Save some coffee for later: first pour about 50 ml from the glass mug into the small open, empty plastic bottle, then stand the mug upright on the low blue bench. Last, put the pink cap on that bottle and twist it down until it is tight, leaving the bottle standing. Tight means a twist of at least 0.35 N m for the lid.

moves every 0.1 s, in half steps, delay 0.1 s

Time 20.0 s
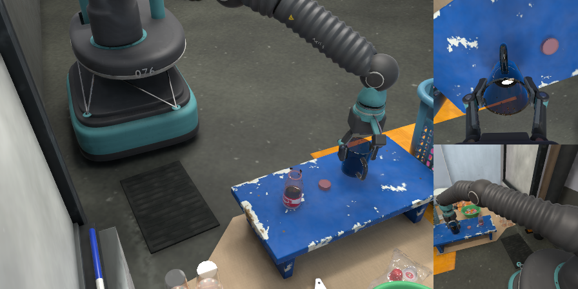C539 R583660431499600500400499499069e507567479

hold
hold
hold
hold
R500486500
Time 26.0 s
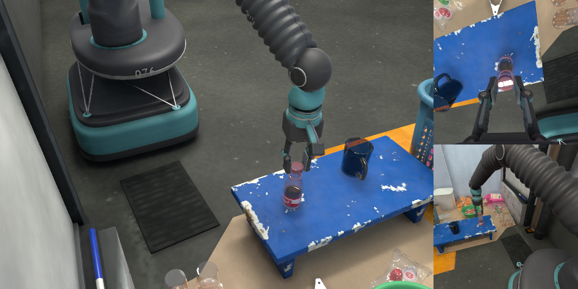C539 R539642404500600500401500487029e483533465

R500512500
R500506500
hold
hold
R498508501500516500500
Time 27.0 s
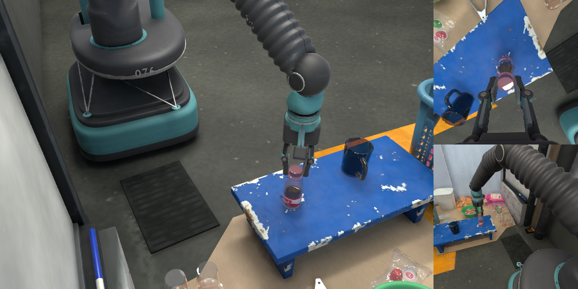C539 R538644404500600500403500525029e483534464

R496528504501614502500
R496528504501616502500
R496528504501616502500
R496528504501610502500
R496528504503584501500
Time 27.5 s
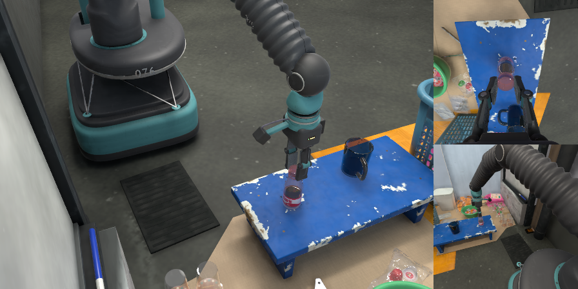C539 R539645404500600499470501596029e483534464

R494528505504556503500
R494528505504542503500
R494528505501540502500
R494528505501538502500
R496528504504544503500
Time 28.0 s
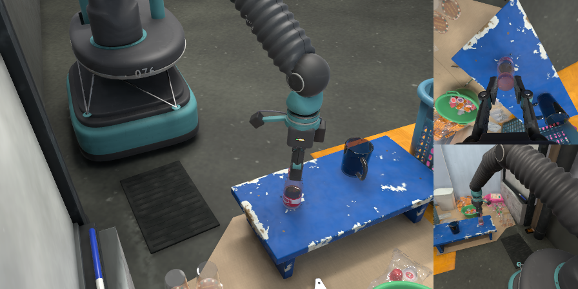C539 R538645404501600499525500597029e483534464

R496528504504570503500
R495528507501592502500
R495528507501580502500
R495528507504556503500
R494528505504542503500
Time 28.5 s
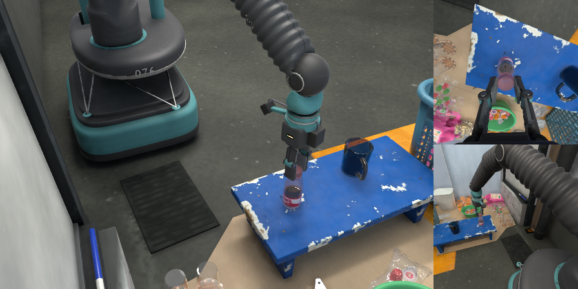C539 R538645404500600499576500565029e483534464

R494528505503540501500
R495528507503540501500
R496528506504544503500
R496528506504568503500
R495528507503598501500
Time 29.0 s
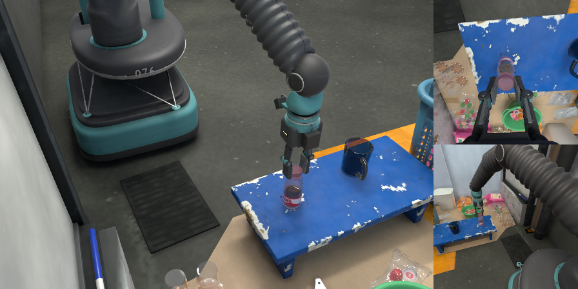C539 R538645404500600499595500532029e483535464

R495528507503612501500
R496528506503614501500
R496528506503616501500
R496528506503616501500
R496528506503614501500
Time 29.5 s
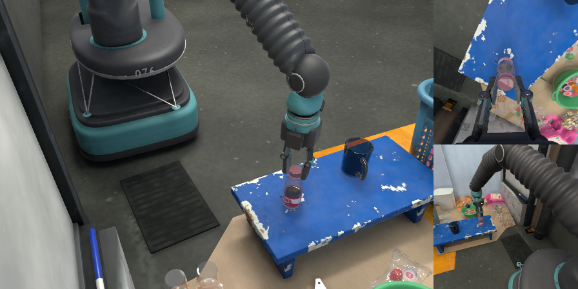C539 R538645404500600499580500440029e483535464

R496528506503614501500
R496528506503616501500
R499502498500476500500
R499502498
hold
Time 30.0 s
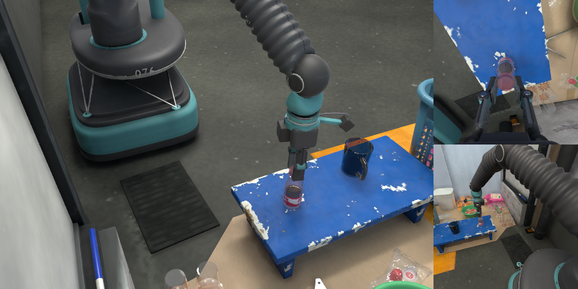C539 R538645404500600500518500402029e483535464

hold
hold
R500502500500500500511
hold
hold
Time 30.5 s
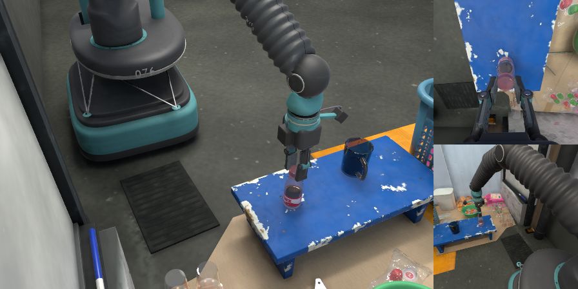C539 R538645404500600500540500409029e483535464

hold
R500496500500498500500
R500488500500484500500
R500480500500470500500
R500478500500468500500
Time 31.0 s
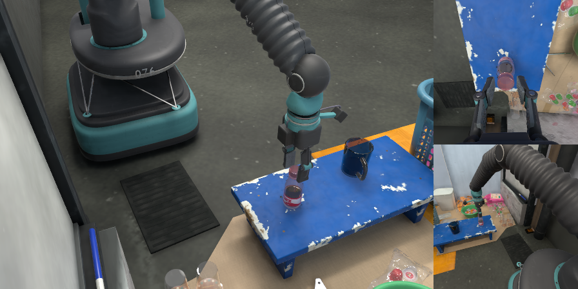C539 R538644404500600500545500410041e483534464

R500484500500474500500
R500492500500484500500
hold
hold
R500500500500500500473
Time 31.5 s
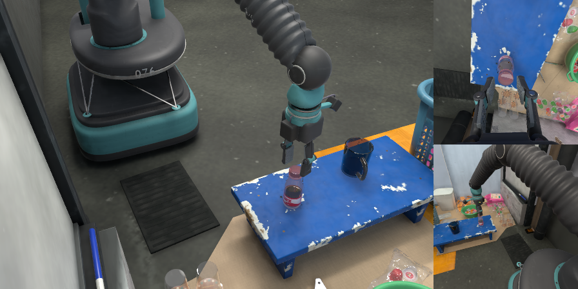C539 R538641404500600500561500421041e483532465

hold
hold
hold
hold
hold
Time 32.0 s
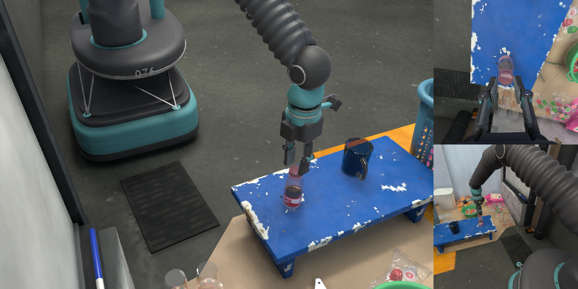C539 R538641404500600500561500421021e483532465

hold
R500504500
R500510500
R498514501
R499516503
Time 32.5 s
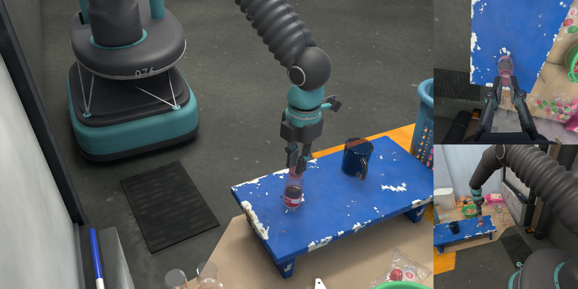C539 R538642404500600500561500421014e483533465

R497522504501500502500
R494534505
R493544508
R491552509504500503500
R491554509
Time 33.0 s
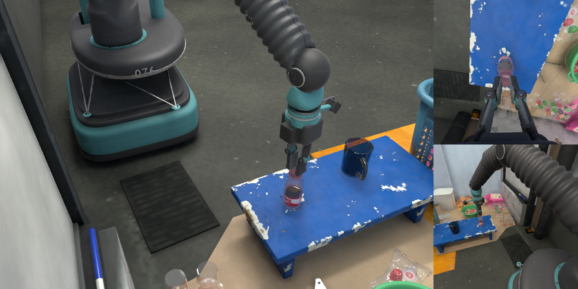C539 R538642404500600499561499421014e483533464

R491554509
hold
hold
R491560509504506504500
R490566512504516504500
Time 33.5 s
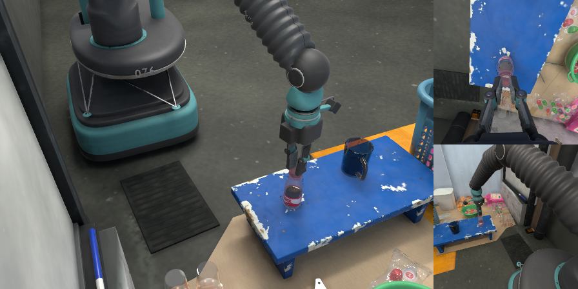C539 R538642404501600499561499421014e483533464

R490566512504534504500
R490566512504548504500
R490566512504542504500
R500506500500494500500
hold
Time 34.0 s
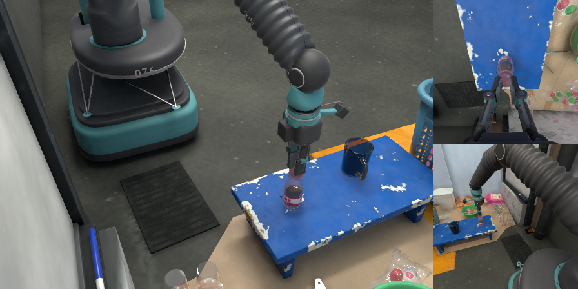C539 R538643404500600500537499407015e483534464

hold
hold
hold
R500490500500500500540
R500468500500500500540
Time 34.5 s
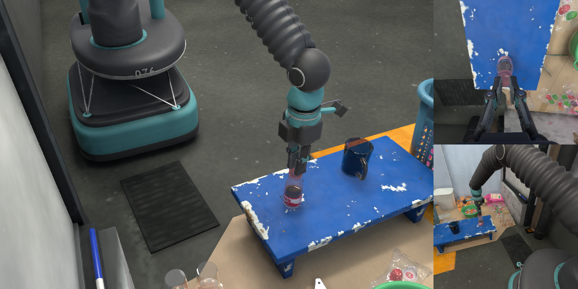C539 R539642404501600499546499411014e483533465

R497442504500500500540
R493428508500500500540
R484428517500500500540
R479438524500500500540
R479454521500500500540
